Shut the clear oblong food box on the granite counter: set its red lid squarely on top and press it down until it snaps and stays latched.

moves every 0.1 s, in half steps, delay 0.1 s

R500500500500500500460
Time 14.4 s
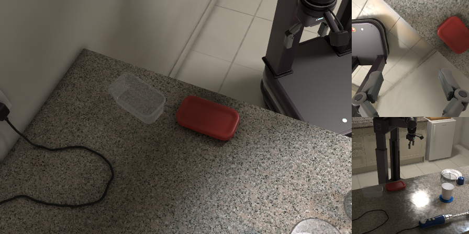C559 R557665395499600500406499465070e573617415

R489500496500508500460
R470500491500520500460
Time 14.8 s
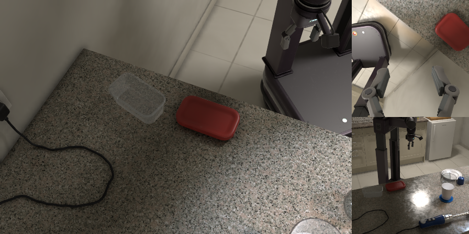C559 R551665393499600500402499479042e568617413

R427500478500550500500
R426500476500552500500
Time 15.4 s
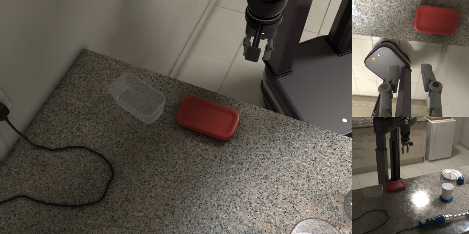C559 R528665387500600500406500533029e545617405

R474500492500518500500
R490500498500508500500
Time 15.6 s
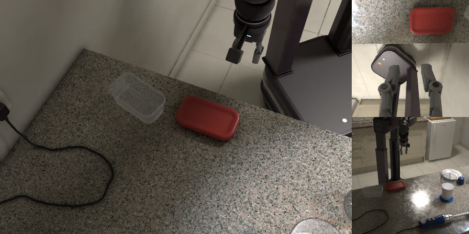C559 R525665386500600500409500541029e542617404

hold
hold
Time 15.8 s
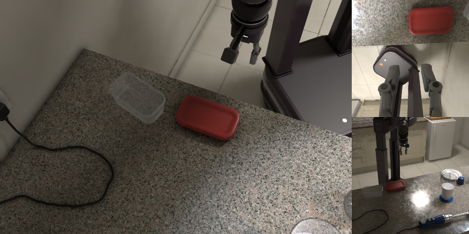C559 R524665386500600500409500542029e542617404

hold
R501502497
R501508497e501508497
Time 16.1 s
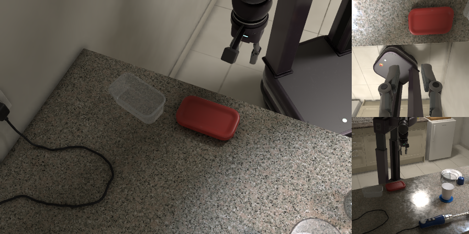C559 R525665386500600500409500542029e542617404

R500518500e500518500
R500528500e500528500
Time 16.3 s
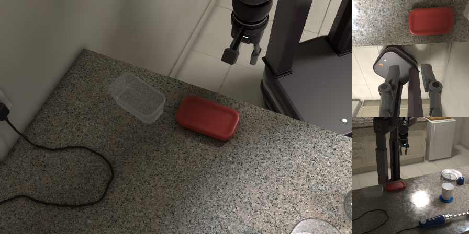C559 R525667385500600500409500541029e542618404

R500536500e500536500
R500544500e500540500
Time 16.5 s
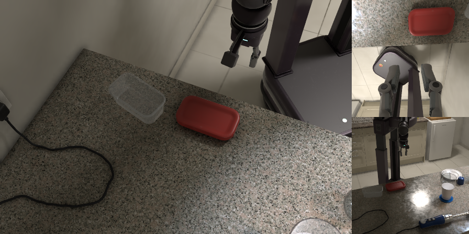C559 R525670386500600500409500541029e542622404

R500552500e500544500
R500560500e500546500
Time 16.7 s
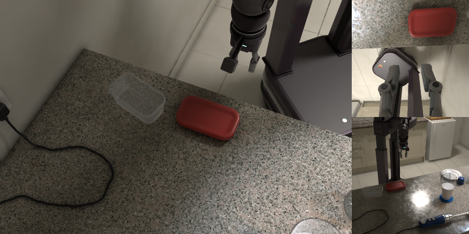C559 R525675386500600500409500541029e542627404

R500558500e500544500
R500556500e500544500
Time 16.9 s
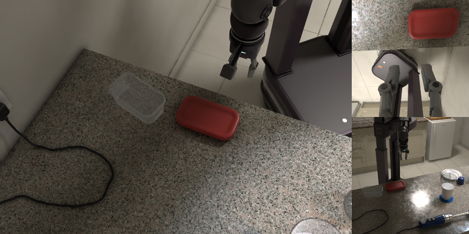C559 R525680386500600500409500541029e542632404

R500558500e500544500
R500558500e500544500
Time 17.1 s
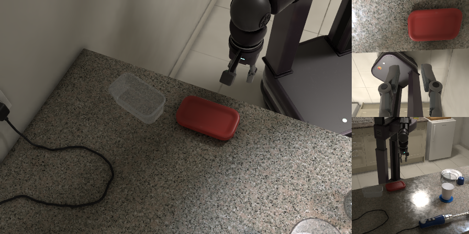C559 R525685386500600500409500541029e542637404

R500558500e502544499
R500556500e501544497
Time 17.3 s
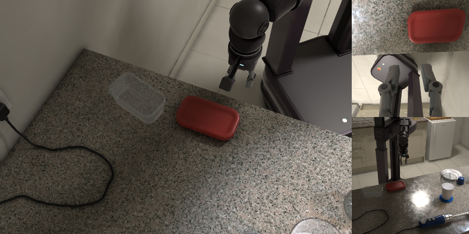C559 R525690386500600500409500541029e542642404

R500556500e501544497
R502556499e501544497
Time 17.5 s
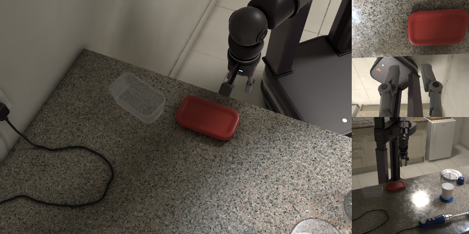C559 R525695386500600500409500541029e542647404

R502556499e501544497
R500556500e499544498
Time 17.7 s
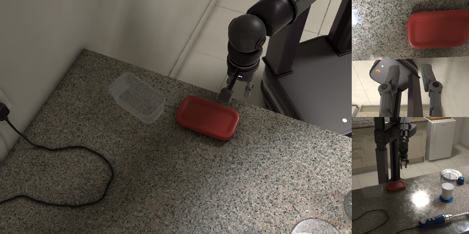C559 R525700386500600500409500541029e542652404

R500556500e499544498
R500558500e499544498
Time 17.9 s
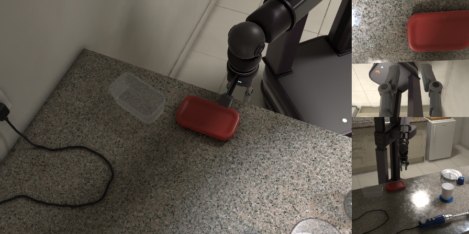C559 R525705386500600500409500541029e542657404

R500556500e499544498
R499558498e499544498
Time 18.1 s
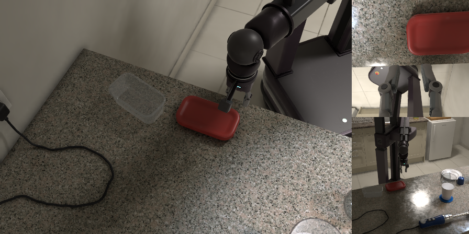C559 R525710386500600500409500541029e542662404

R499558498e499544498
R500556500e500544500
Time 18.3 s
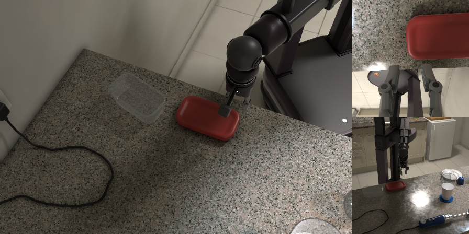C559 R525715386500600500409500541029e542667404

R500558500e500544500
R500558500e500544500
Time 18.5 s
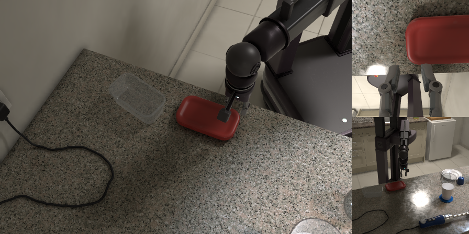C559 R525720386500600500409500541029e542672404

R500556500e500544500
R500552500e500544500
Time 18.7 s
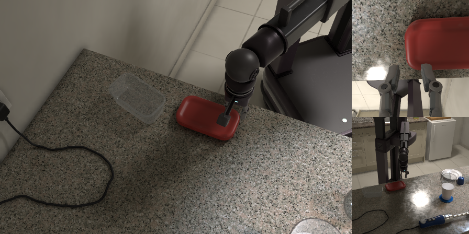C559 R525725386500600500409500541029e542677404

R500544500e500544500
R500532500e500532500
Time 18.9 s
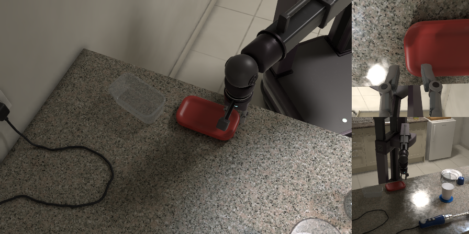C559 R525730386500600500409500541029e542682404

R500516500e502516499
hold
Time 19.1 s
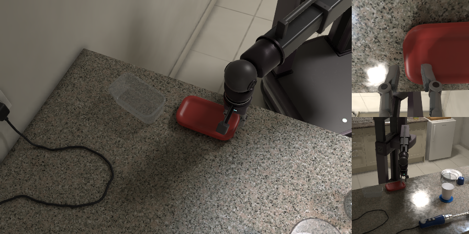C559 R524733386500600500409500541029e542684404

hold
hold
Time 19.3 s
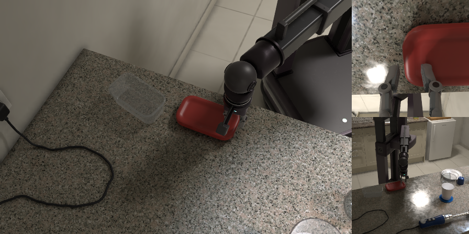C559 R524733386500600500409500541029e542684404

hold
R500502500
R500506500
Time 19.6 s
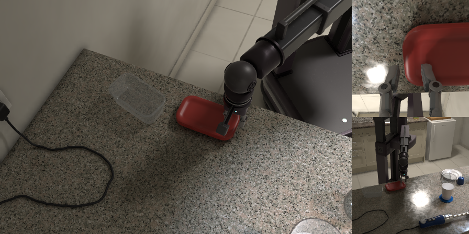C559 R524733386500600500409500541029e542684404

R500508500
R502506499
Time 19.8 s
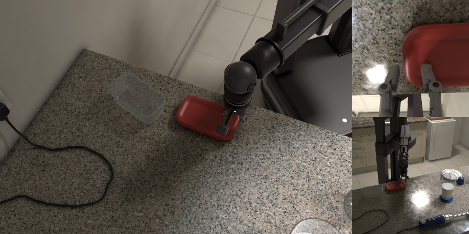C559 R524734386500600500409500541029e542685404

R502506499
R500506500
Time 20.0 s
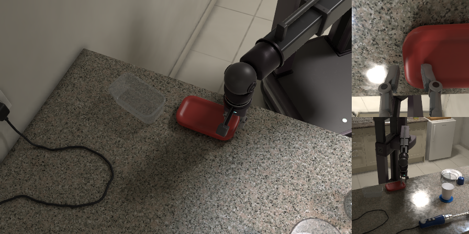C559 R525735386500600500409500541029e542686404

hold
hold
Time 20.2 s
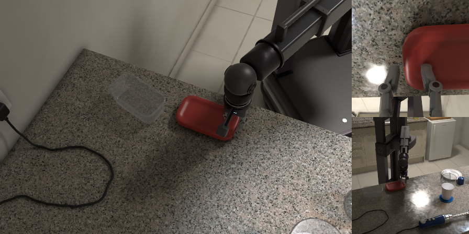C559 R525735386500600500409500541029e542686404

hold
R500500500500500500478
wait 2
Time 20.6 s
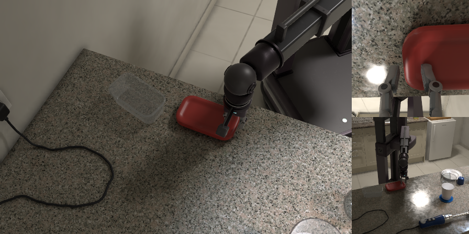C559 R525735386500600500409500541028e542686404

hold
hold
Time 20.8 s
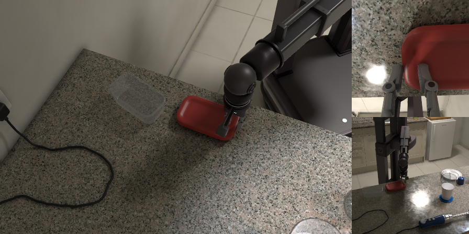C559 R525735386500600500409500541012e542686404

hold
hold
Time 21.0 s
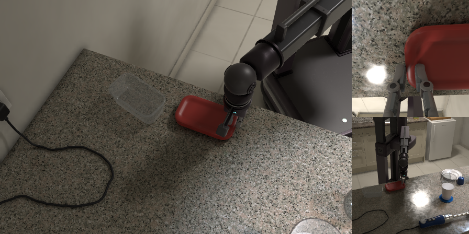C559 R525735386500600500409500541011e542686404

hold
R500496500
R500484500e501484497
